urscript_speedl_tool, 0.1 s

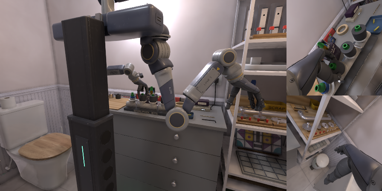R 425 200 603, -1 100 0, 100 1 2, 96, tips 15 -12 123, 21 106 124, 4 106 125, -13 107 122, -28 104 102. L -6 269 1088, -1 100 0, -75 0 -66, 45, tips 16 -15 124, 24 -75 125, 6 -75 125, -10 -40 63, -21 -39 56. Base. Camera 388, 0 24 97, 100 1 0

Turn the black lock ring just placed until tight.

speedl(in_tool([0.000, 0.000, 0.000, 0.00, 0.00, 0.00]), a=5) # right
rq_move(0) # right
set_thumb([0.000, 0.000, 0.000]) # right
set_index([0.000, 0.000, 0.000]) # right
set_middle([0.000, 0.000, 0.000]) # right
set_ring([0.000, 0.000, 0.000]) # right
set_little([0.000, 0.000, 0.000]) # right
speedl(in_tool([0.001, 0.000, 0.011, -0.04, -0.05, 1.74]), a=5) # left
rq_move(174) # left
set_thumb([0.000, 0.000, 0.000]) # left
set_index([0.000, 0.000, 0.000]) # left
set_middle([0.000, 0.000, 0.000]) # left
set_ring([0.000, 0.000, 0.000]) # left
set_little([-0.005, 0.007, -0.012]) # left
set_base([0.000, 0.000, 0.00])
